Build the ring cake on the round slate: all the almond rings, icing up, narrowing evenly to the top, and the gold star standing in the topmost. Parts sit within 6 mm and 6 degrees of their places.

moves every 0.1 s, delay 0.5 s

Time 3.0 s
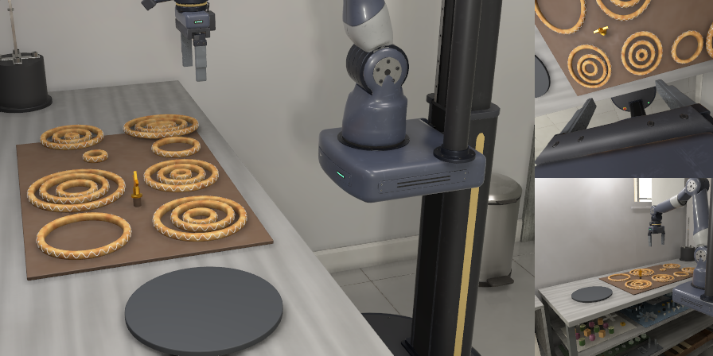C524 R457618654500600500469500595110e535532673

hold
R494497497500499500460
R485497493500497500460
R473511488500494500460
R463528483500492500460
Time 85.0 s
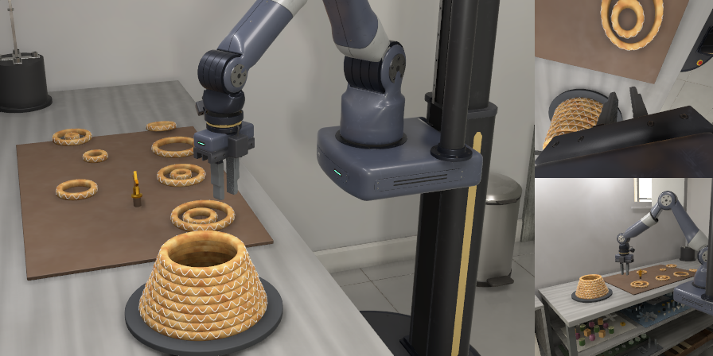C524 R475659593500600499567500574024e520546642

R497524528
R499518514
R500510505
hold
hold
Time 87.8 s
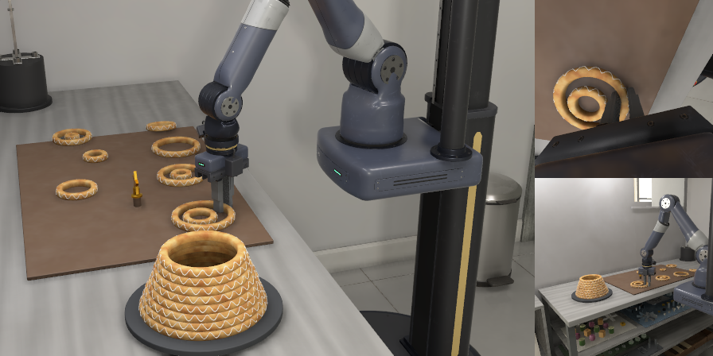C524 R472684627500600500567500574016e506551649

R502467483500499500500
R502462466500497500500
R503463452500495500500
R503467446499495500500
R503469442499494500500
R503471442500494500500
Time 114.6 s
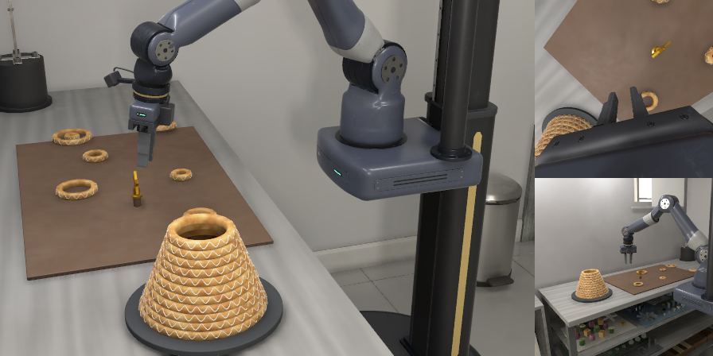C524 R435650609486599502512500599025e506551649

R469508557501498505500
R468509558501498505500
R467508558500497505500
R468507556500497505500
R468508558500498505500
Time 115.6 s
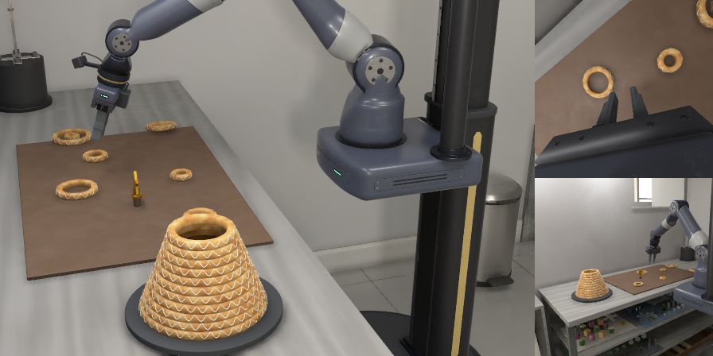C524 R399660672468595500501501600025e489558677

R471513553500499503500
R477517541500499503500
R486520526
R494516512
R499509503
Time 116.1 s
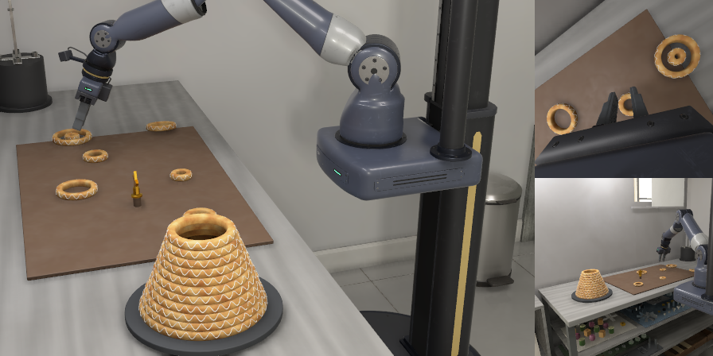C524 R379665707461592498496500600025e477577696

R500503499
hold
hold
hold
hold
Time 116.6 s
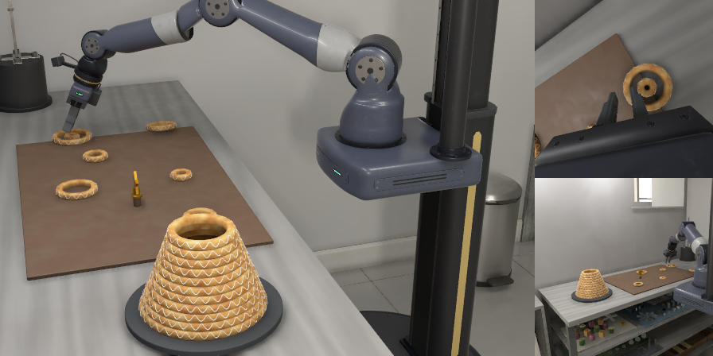C524 R370674723458591497495500600025e472591703

hold
R502499498
hold
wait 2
R500505500
R500511501
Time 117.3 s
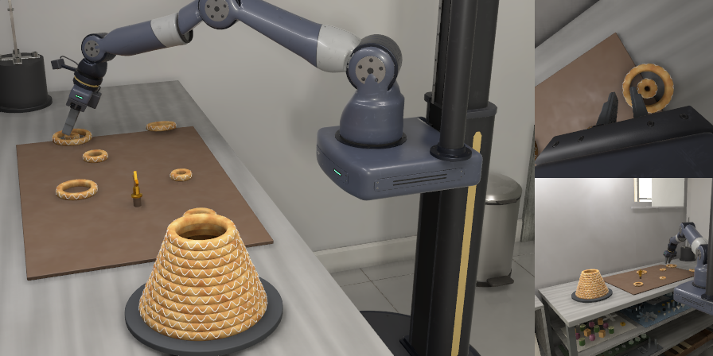C524 R370675723458591498495500600025e471592703

R500515501
R501513501
R501510500
R501505500
hold
R501500500
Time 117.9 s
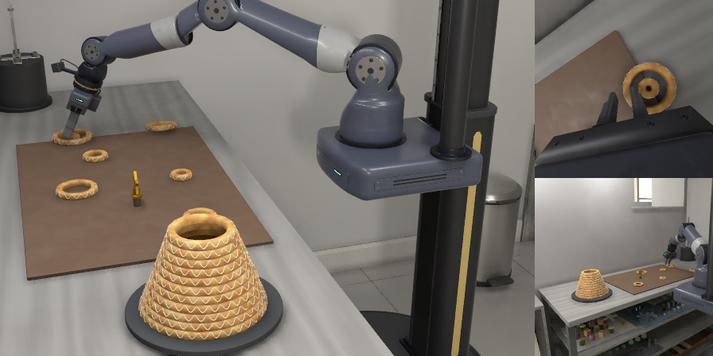C524 R370678723458591498495500600025e471594703

R501499500500500500475
hold
hold
R501499499
hold
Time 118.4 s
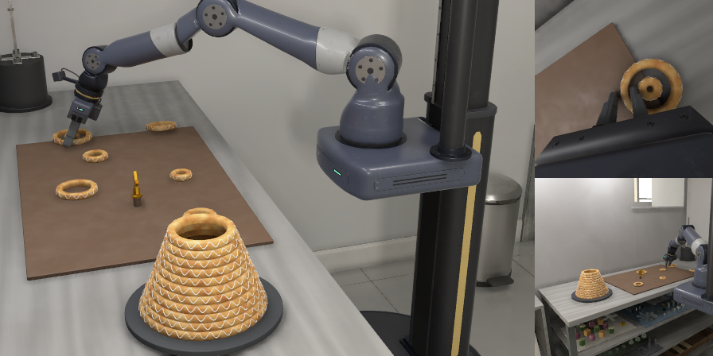C524 R370683723458591498495500600025e470596704

hold
hold
R501489500
R503479497
R510472482500499500500
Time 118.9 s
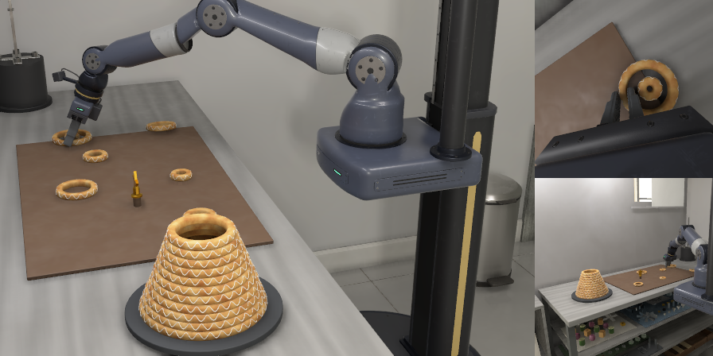C524 R370683723458591498495500600016e470597704

R519472465500498500500
R526476453500497500500
R530483445500497500500
R531488444500497500500
R531488443500496500500
R530488445500496499500
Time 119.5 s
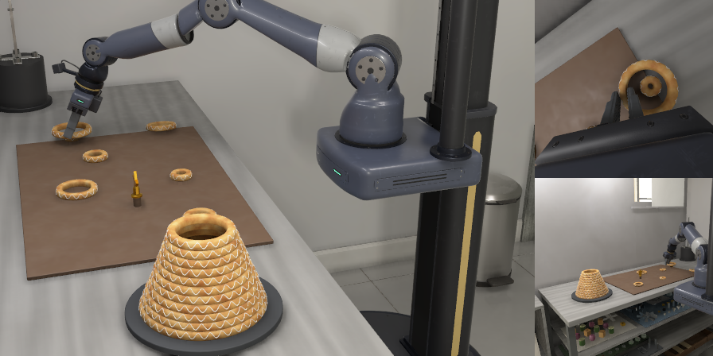C524 R372676720458591497494500600015e472589702

R530488445500496499500
R530488445500495500500
R531488444499495500500
R531488443499495500500
R530489445500495500500
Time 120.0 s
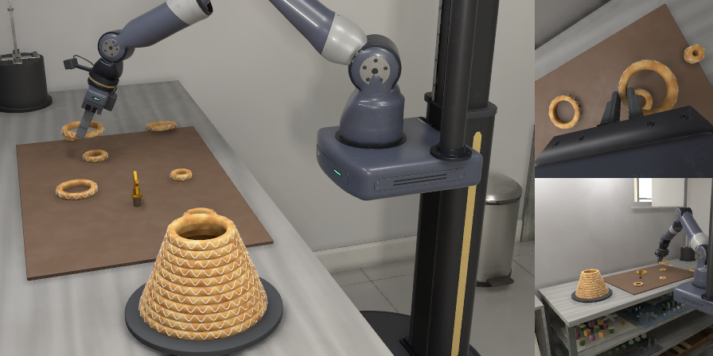C524 R387666691457590495489500599015e482566687

R529489445500495499500
R531488444500495499500
R530488446500495500500
R530488444499495500500
R530489444499494500500
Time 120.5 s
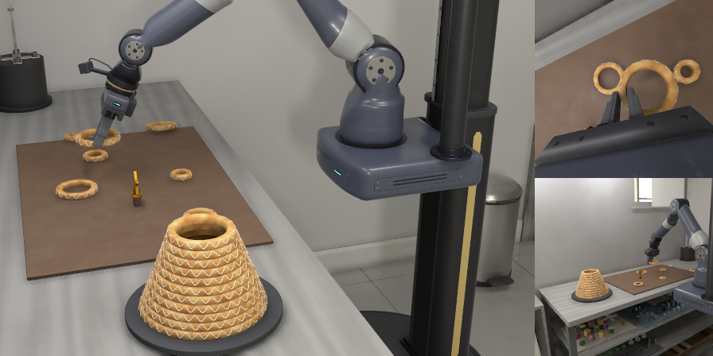C524 R404660657458590491479500598015e496552670

R530489445500494500500
R530488445500495500500
R530488444499495500500
R530488445499495500500
R530489445500495499500
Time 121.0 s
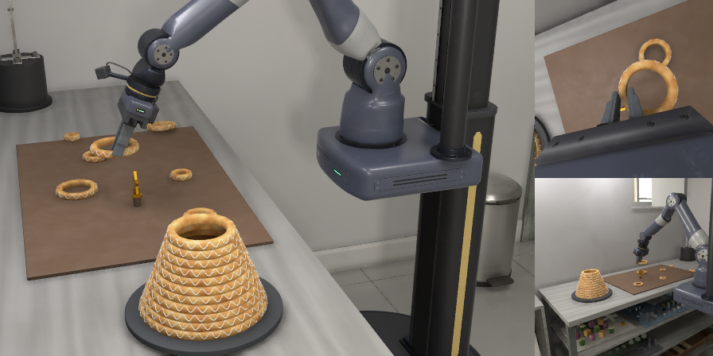C524 R421654626460591488470500595015e506547658

R530488444500495499500
R529489446499495500500
R530489445499495500500
R530489446500495500500
R530488445500495500500
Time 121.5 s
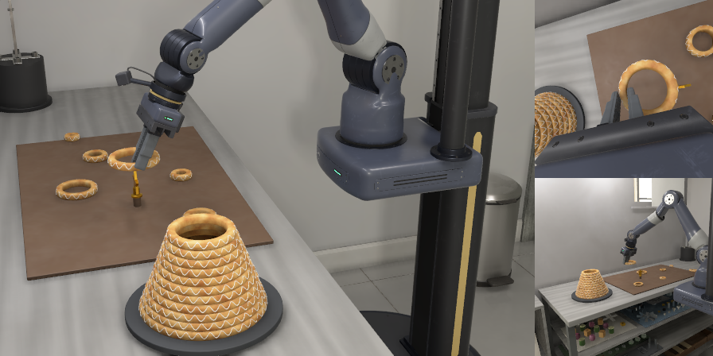C524 R435648598461590484462500592015e514546649

R530488445499496500500
R529488446499496500500
R530488445500496500500
R529490446500497500500
R528494448499497500500
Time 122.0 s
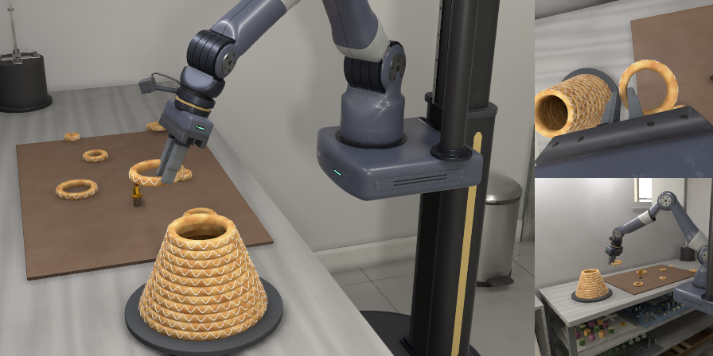C524 R452642567463591481454500589015e520549637

R521504461
R515511475
R507511488
R502507497
R500503501
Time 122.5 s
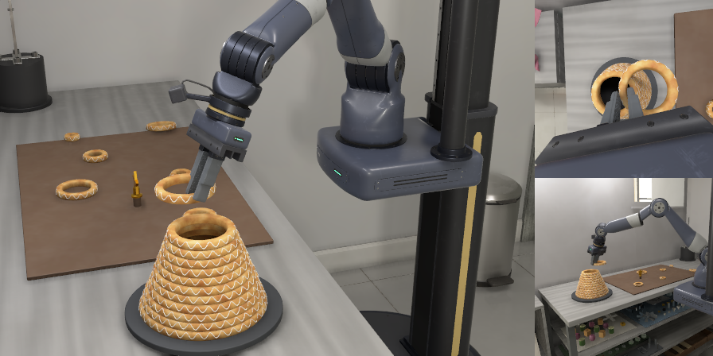C524 R468637535464591479448499585015e526559621

hold
hold
hold
hold
R500499503
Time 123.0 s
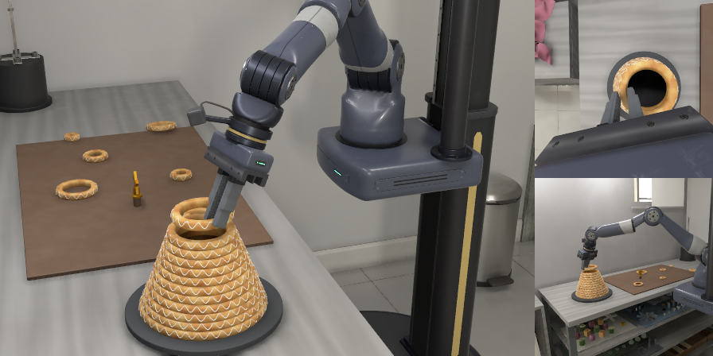C524 R475641523464591477446500584015e527568612

hold
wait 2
R499505502
R498511503
R498510503
R499506502500499500511
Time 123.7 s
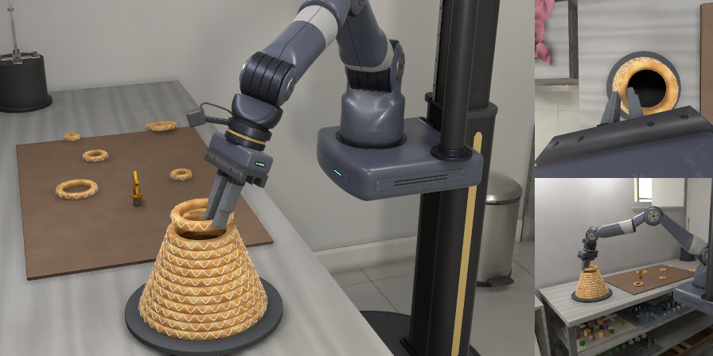C524 R475641523465591477446500584015e527567613

hold
hold
hold
hold
hold
R501490501
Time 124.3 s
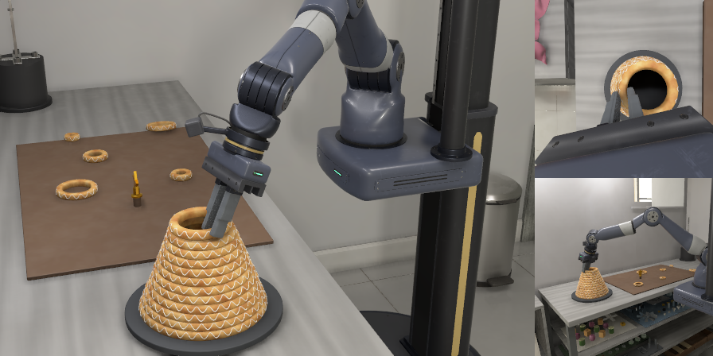C524 R474646524465591477446500584020e526568612

R499480504500500500540
R489475518500500500540
R477478535500499500540
R469487548500498499540
R466497553501498498540
R465502554502498498540
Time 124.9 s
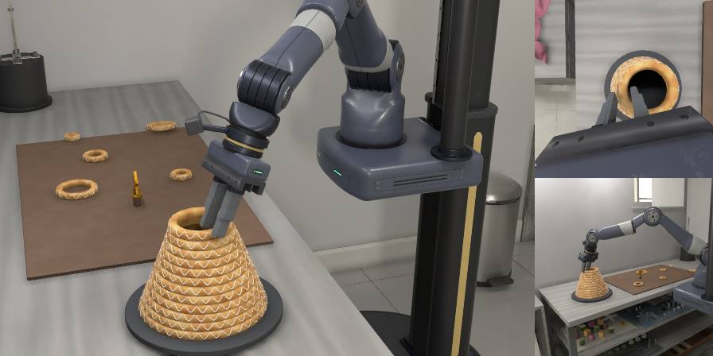C524 R474643524465591477445500584026e527568612

R465504555502497499536
R465506556501497499500
R466508555501497498500
R466510553502496498500
R466512554502496498500
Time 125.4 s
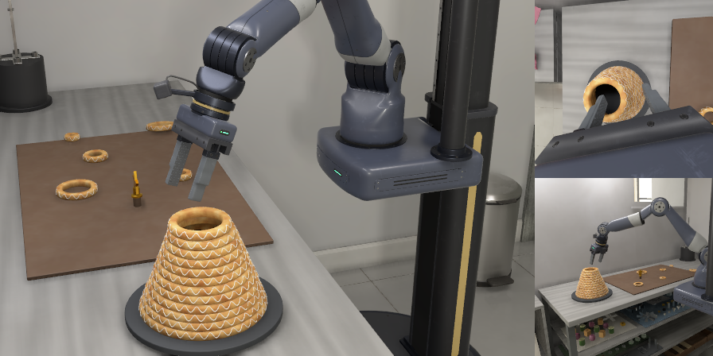C524 R459637545467592477443500582070e522556626

R466513554502497498500
R467513553502497498500
R467513553502497499500
R466513554502496499500
R466513554502496498500
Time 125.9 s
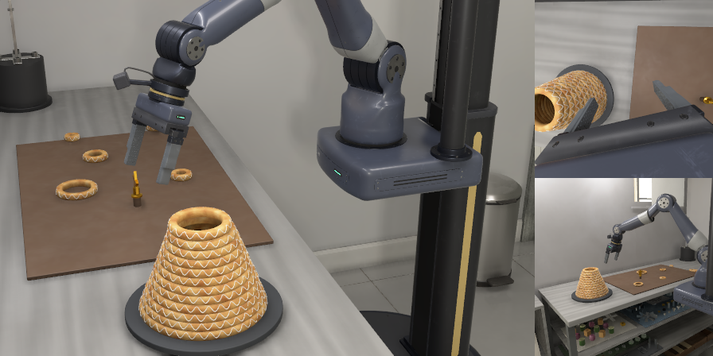C524 R440641575472593477437500578102e514551640

R466513553502497498500
R466513553502497499500
R466513553502497499500
R467514552501498499500
R467517551501498499500
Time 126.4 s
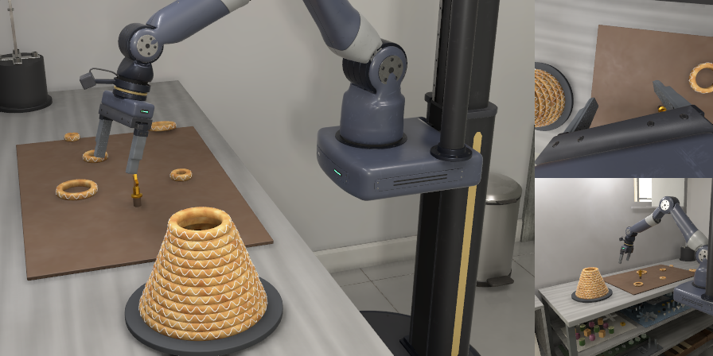C524 R421649604477595478432500573102e502553651

R469524550502498499500
R472531544502498500500
R481534530501498500500
R491531516
R497521506
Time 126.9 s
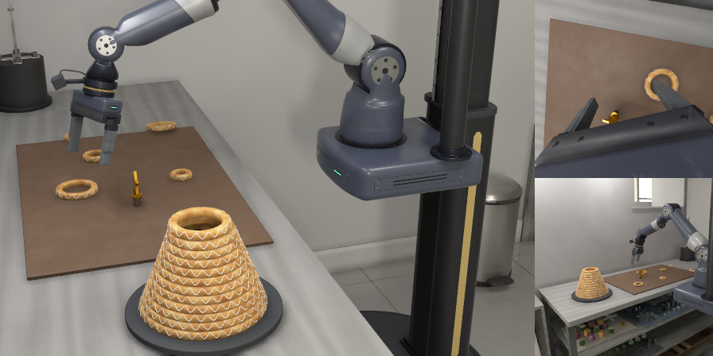C524 R402657633481596479428501570102e488562662

R500510502
R501503500
R501500500
hold
hold
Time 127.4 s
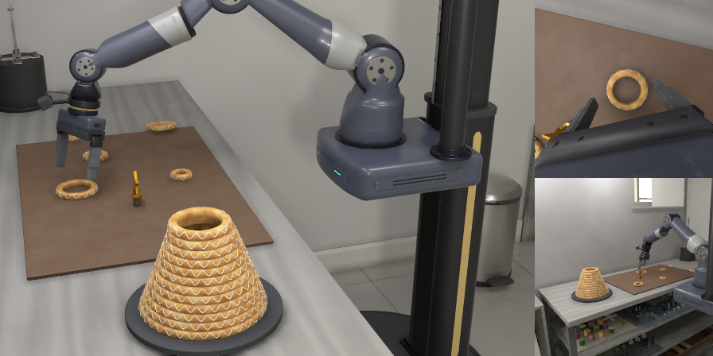C524 R391674650483597481426501567102e476577670

hold
hold
R501499499
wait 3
R500506501
R499512500
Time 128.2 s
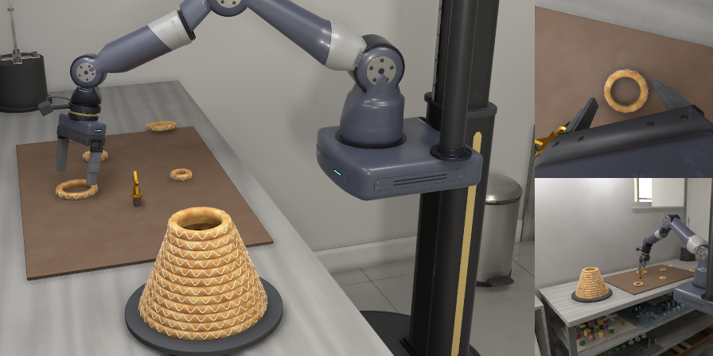C524 R391676650483597481426500567102e475578670

R499515500
R500514500
R501510501
R501506501
R501502500
hold
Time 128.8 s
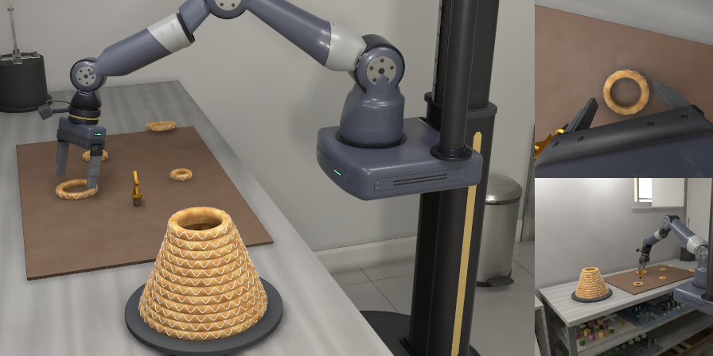C524 R391678650483597481426500567102e474580670

hold
R500499501500500500460
R500499501500500500460
R501499500500500500460
R501499500500500500460
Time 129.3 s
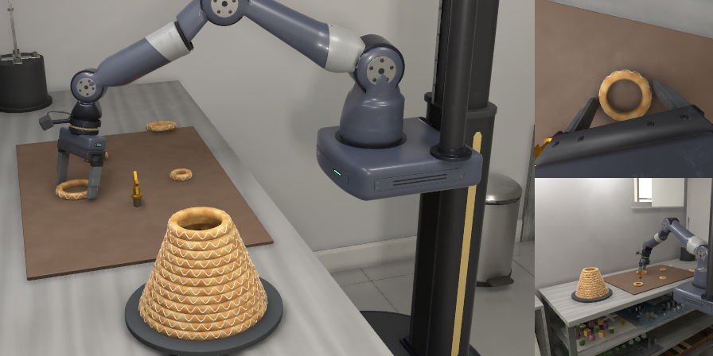C524 R391684650483597481426500567102e473583670

R501499500500500500490
R501499501500500500490
R501499501500500500490
R501499500500500500490
hold
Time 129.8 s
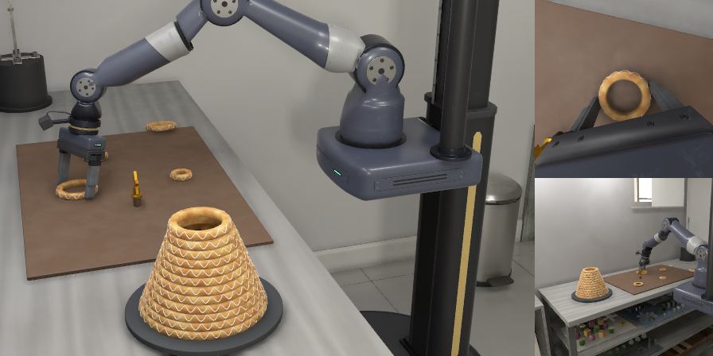C524 R390683650483597481426500567088e473583670

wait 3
R501490501
R502478499
R506465492500499500500
R512456483500498500500
R520455472500498500500
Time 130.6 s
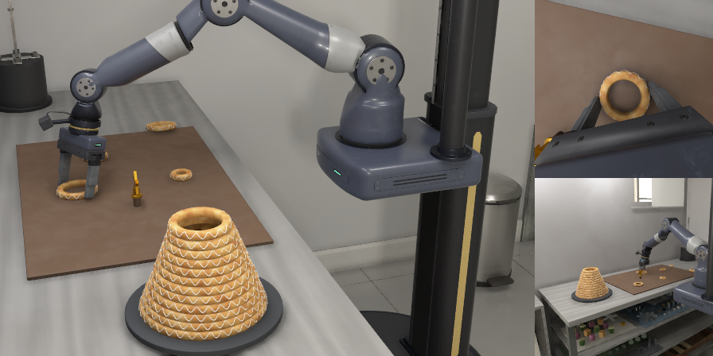C524 R391683649483597481426500567086e473583670

R526461463500498500500
R530471456500497500500
R533477452500497500500
R534482451500497500500
R534485451499496499500
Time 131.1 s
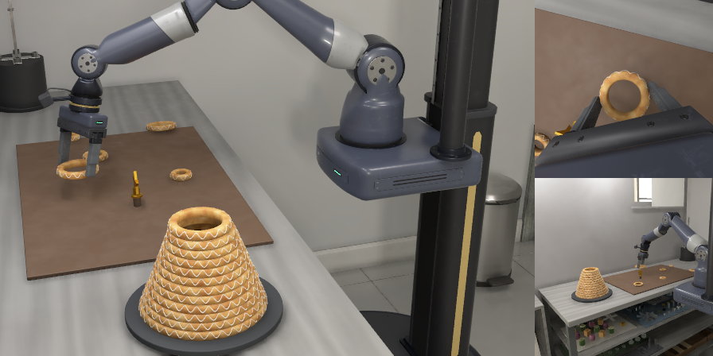C524 R394667644483597481425500566086e478574668

R535486449499496499500
R535486449499496500500
R534486451500496500500
R534486451500496500500
R535486450499496500500
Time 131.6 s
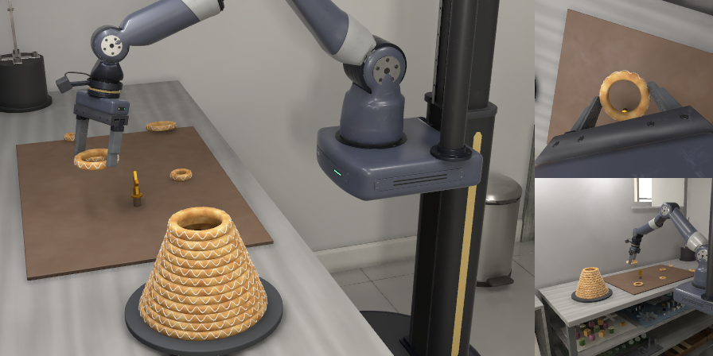C524 R411654619483597480422499562086e491560658

R535485449499496500500
R534485451500497500500
R534486450500497500500
R534486450499496500500
R534486450499496500500
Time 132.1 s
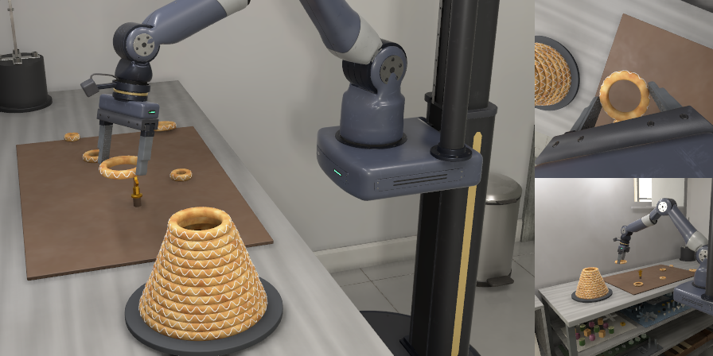C524 R431646588485597478417500555086e504555645

R534486451500497499500
R534487451500497499500
R534488452499497500500
R533491453
R525502465499499500500
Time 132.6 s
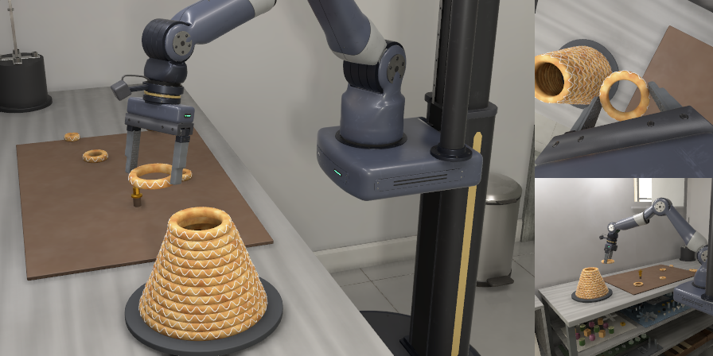C524 R448639563487597478414500550086e511555635

R516511478
R507511491
R502507498
R500503501
hold
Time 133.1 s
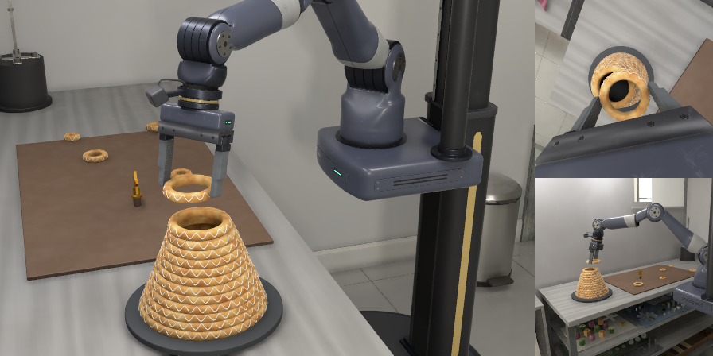C524 R467635534488597477411500546086e518565619

hold
hold
hold
R500499502
R500499503
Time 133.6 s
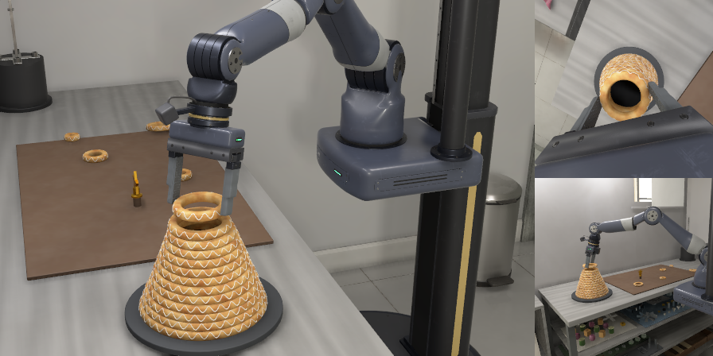C524 R469639532488597477411500546086e518567617

hold
hold
hold
R500505500
R500510500
R501510500
R501506501500499500513
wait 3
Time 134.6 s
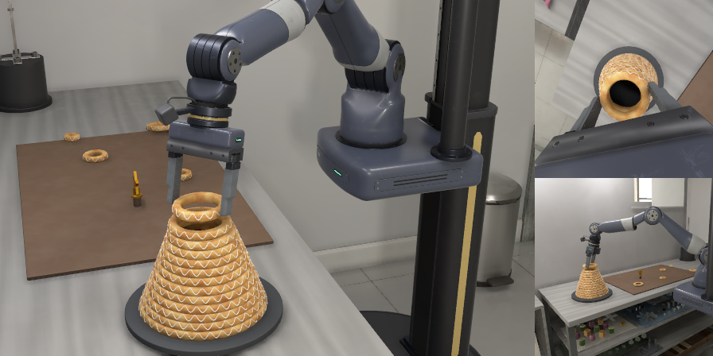C524 R468640532488597477411500546086e518567617

hold
hold
R501489501
R500479504500500501493
R496475522
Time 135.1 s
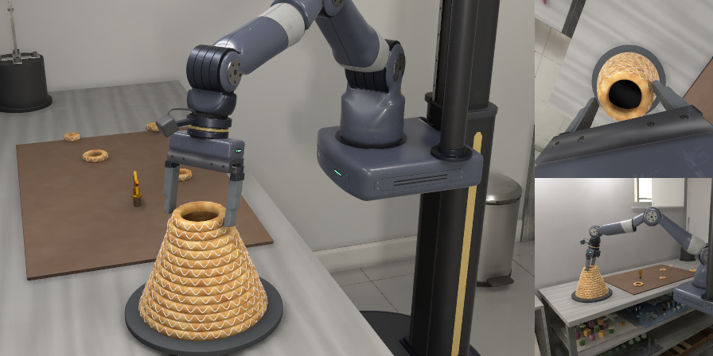C524 R468643532489597477411500545099e518568617

R492480543500499500500
R490489556499497500500
R489498562499497500500
R488504565499497500500
R488506566499496500500
R488508565500496500500
R488509564500496500500
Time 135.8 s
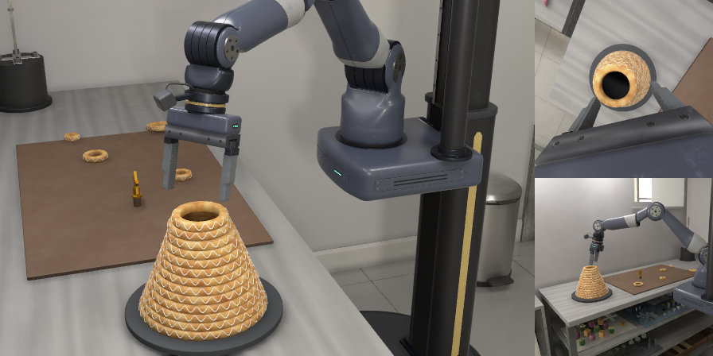C524 R466634544488596476410500544092e519555629

R488510564499496501500
R488511564499496501500
R488511564499495500500
R488510563499495500500
R488510563499495500500
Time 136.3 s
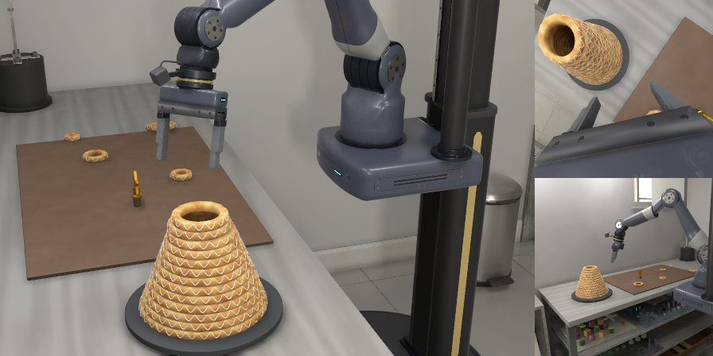C524 R460637575489596474408500538092e520544645

R489511563500495500500
R488511563500495501500
R488510562499495501500
R488511564499495500500
R488511564499495500500
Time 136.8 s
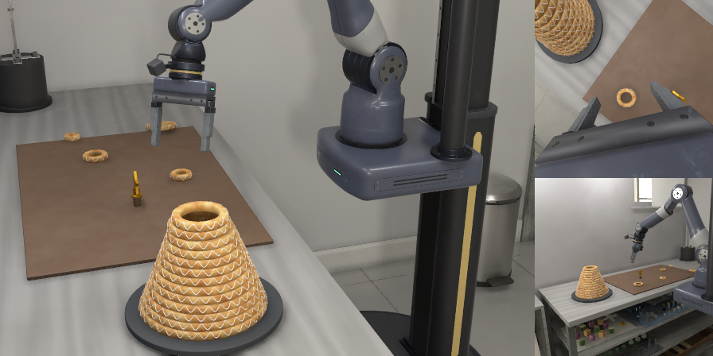C524 R453643610491595470405501530092e520539661

R488511563499495500500
R488510562499495500500
R488511562499495500500
R488511562500495500500
R488511563500495500500
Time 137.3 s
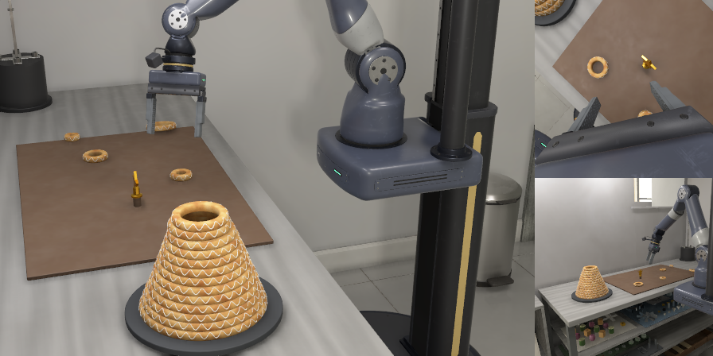C524 R446649648494594466402501520092e513540677

R488511563499495500500
R488511563499495500500
R488511564499496500500
R487511563499496500500
R488510562500496500500
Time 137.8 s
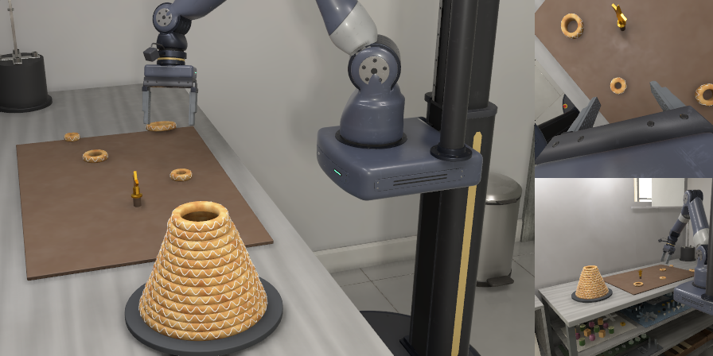C524 R440655679497593463401501511092e505545690

R488510562500497500500
R488511562499497500500
R488514563500497500500
R489515557500498501500
R492520544500498501500
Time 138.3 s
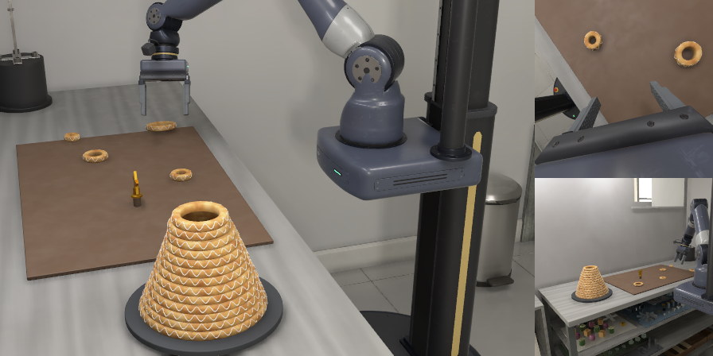C524 R433661714501592460400502502092e495558708

R495522527
R497517512
R499509503
R500504499
R500501499500500500500
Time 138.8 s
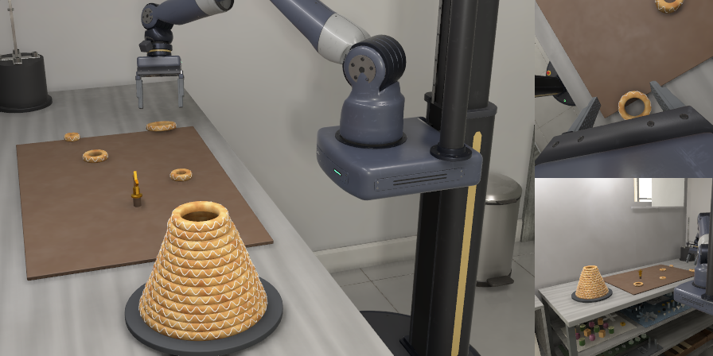C524 R426669751503591459400501496092e487585730

hold
R501499499
hold
hold
hold
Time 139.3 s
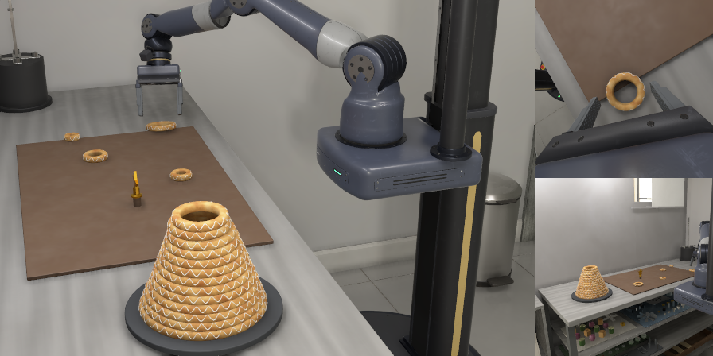C524 R425676756503591459400501495092e486591732

hold
R501499498
R501499497
hold
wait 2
R501505499500500499500
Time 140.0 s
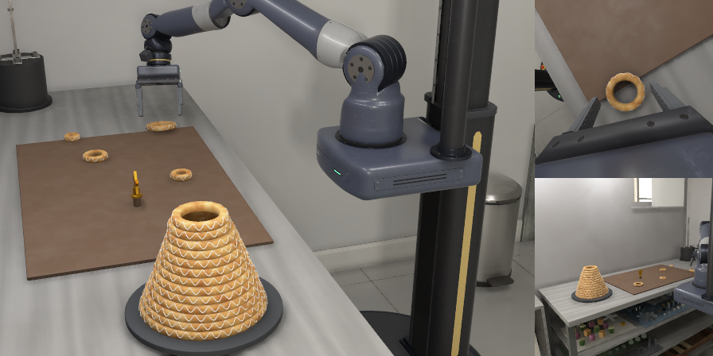C524 R425676756503591459400501495092e486591732

R500511497
R500515496500500499500
R501515497500500499500
R501511498
R501505499
R501502499
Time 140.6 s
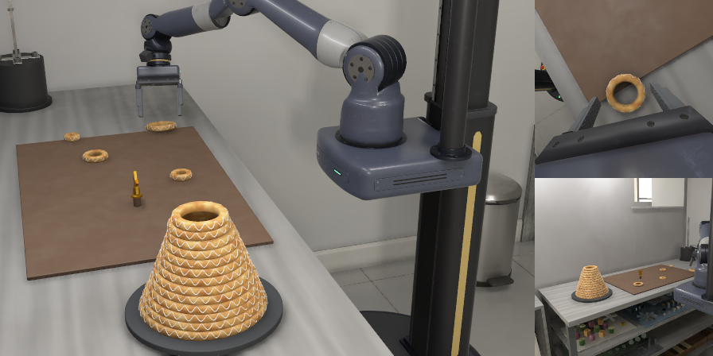C524 R425677755504591459400502495092e485591732

hold
hold
R501499500500500500460
R501499500500500500460
R501499500500500500460
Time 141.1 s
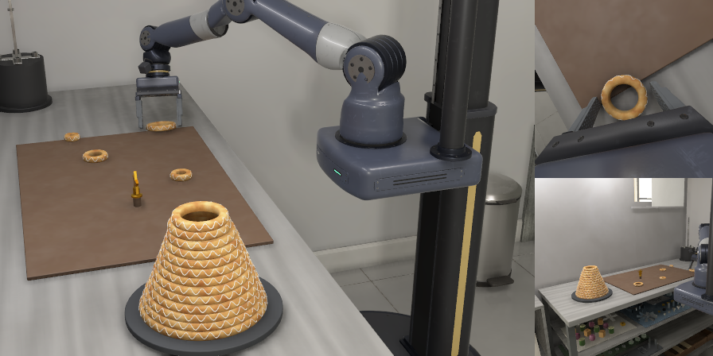C524 R424683754505591459400503495092e484595732

R501499499500500500460
R501499499500500500490
R501499499500500500490
R501499500500500500490
R501499500500500500490
